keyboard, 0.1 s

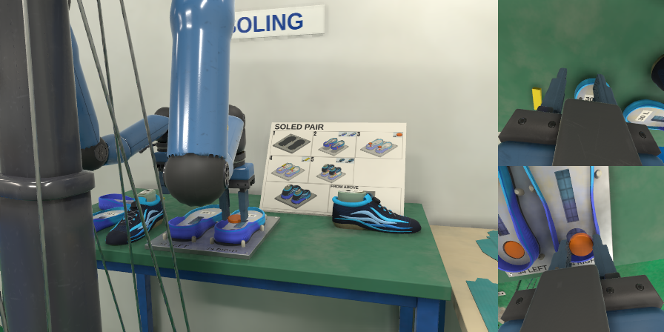R -39 278 965, 4 99 9, 95 -1 -30, 35. L -262 291 1319, 0 100 -1, -31 -1 -95, 42. Base. Camera 1205, 0 17 99, 100 2 0

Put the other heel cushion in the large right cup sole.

R> a1 f5 x6 L> a13 f2 w20
